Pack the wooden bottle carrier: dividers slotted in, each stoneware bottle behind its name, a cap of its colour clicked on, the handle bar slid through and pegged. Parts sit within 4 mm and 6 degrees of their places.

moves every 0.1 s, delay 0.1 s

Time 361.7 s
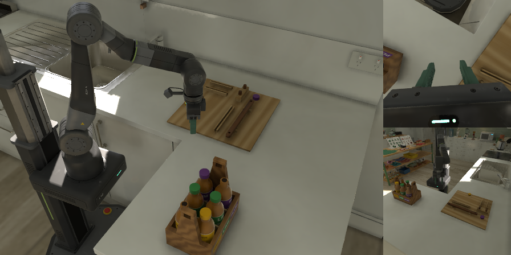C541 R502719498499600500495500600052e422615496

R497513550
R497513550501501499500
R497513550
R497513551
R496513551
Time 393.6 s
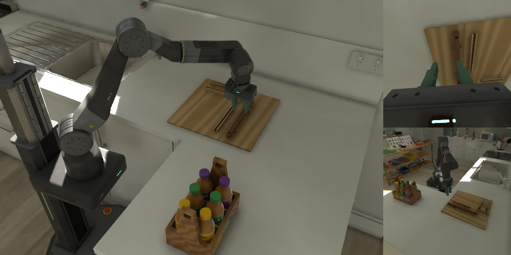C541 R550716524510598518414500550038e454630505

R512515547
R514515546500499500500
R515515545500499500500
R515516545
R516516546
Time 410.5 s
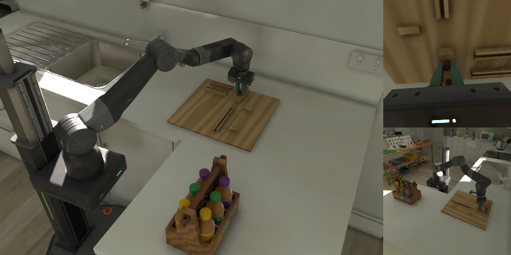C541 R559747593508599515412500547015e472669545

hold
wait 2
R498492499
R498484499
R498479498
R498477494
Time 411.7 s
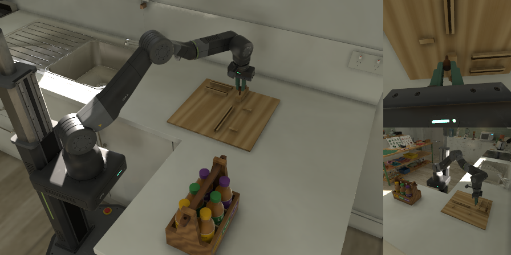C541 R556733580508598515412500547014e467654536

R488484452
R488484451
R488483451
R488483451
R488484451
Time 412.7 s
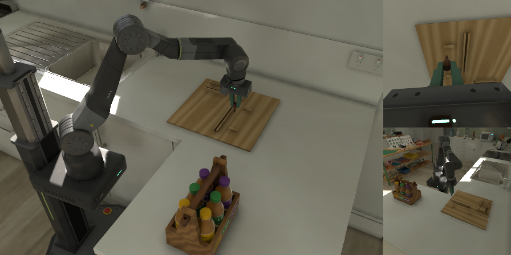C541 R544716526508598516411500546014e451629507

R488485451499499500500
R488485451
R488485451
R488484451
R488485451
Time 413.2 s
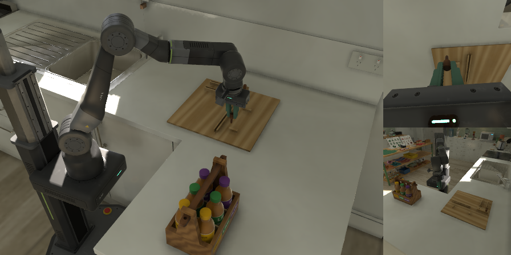C541 R538708499508598515411500545014e444623495

R488485451
R488486451
R488485451
R488486452
R488487453
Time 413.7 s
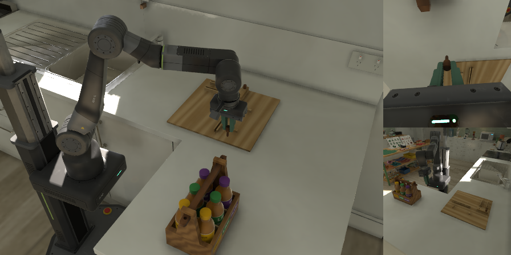C541 R532700472508598515411500545014e439621486

R489488455
R490491461
R492494469
R494497480
R496499489
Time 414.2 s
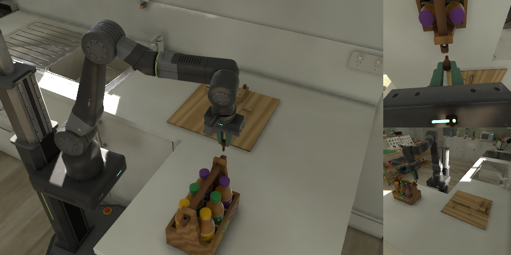C541 R527695450508598515411500545014e438621478

R498500495
hold
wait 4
R499500501
hold
hold
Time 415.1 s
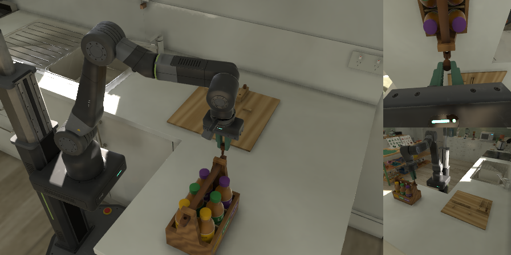C541 R526695447508599515411500545014e438621477

hold
R499505500
R499512500500501500500
R499513500
R498512500
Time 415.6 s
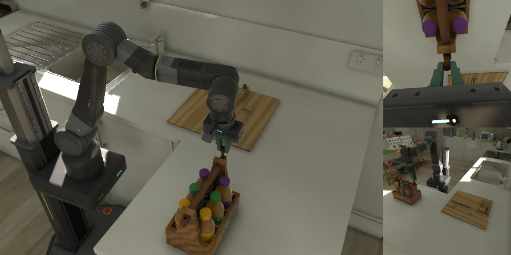C541 R526698447508599515411500546014e439621477

R498512500
R499514500
R499513500
R499509501
R499504501
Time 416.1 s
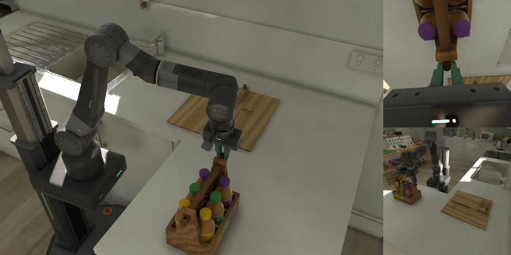C541 R526705446508599515411500546014e441622477

R499501500
hold
hold
R499500500500500500513
hold
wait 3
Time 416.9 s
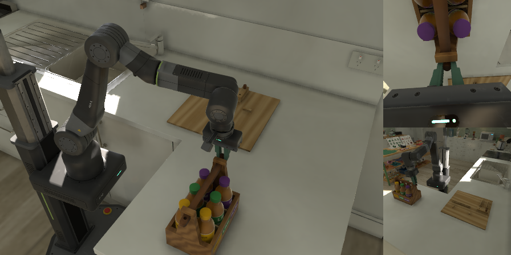C541 R526706447508599515411500546025e441622476

hold
hold
hold
R499492500
R499485502
R501486511
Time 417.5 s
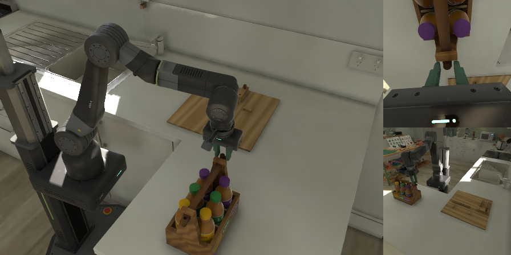C541 R526704447508599515411500546027e441622477

R504492522500500500505
R508499535
R511504545501500500500
R512507550
R512508551502499499500
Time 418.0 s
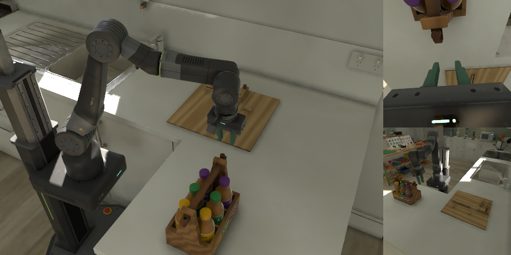C541 R531703464508598515411500546032e440621482

R512508550
R511508550503500498500
R512509550503500498500
R511509550503500498500
R512509550503500498500
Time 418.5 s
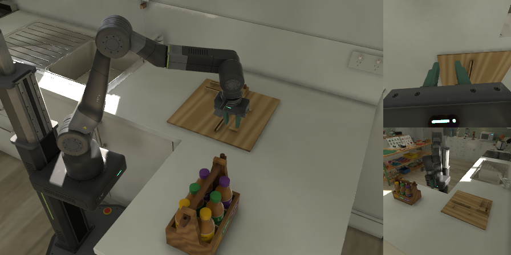C541 R538708492510598519411500545032e443623491

R512509549504500498500
R511509549504499498500
R511509550505499498500
R512509550505500497500
R512509550505500497500
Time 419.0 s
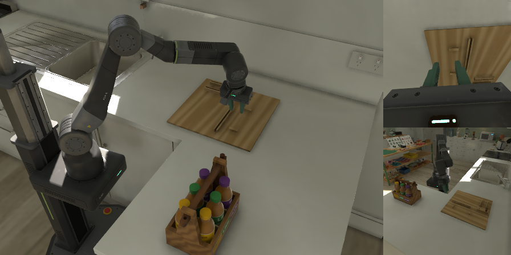C541 R545714520513596526411500545032e449626500

R512508550506500497500
R511509550507500497500
R510509550507500496500
R510509550507500496500
R510510550507499496500
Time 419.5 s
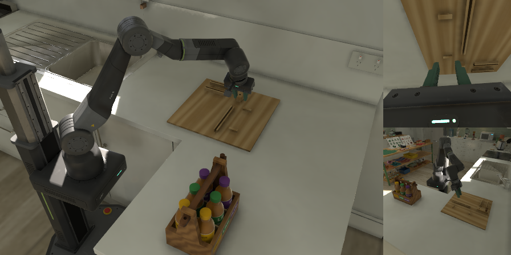C541 R552719548518591536411500545032e455632510

R511510550508499496500
R511509550508500496500
R511510549507500496500
R510510549507500497500
R510511549506500497500
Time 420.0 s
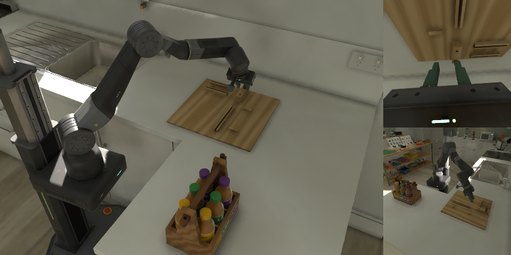C541 R559725576524585548410500544032e461640522

R510511549505500497500
R510511548504500498500
R509511541503500498500
R507511533
R504508522
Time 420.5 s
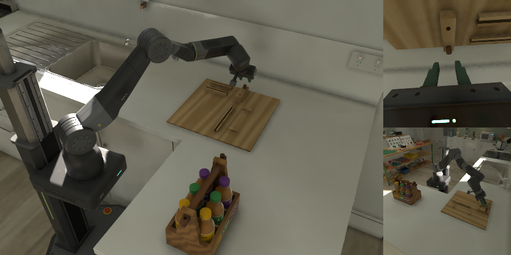C541 R565732601526580554410500544032e467653534

R502506512
R500502505
hold
hold
hold
hold
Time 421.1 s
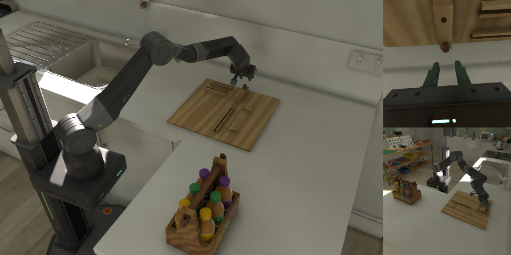C541 R566735606527580554410500544032e469658539

hold
R499498498
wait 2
R498499499
hold
R499500499
R499507499
R499514500
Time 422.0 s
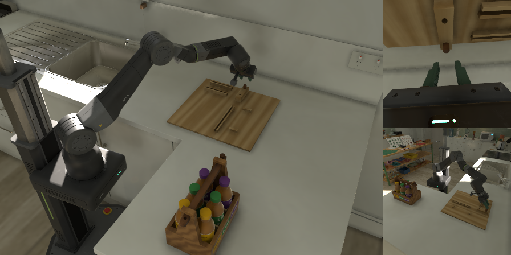C541 R566735606527580554410500544032e469658538

R498519500501499500500
R498519500
R499515499500500500500
R499510499
R498505500
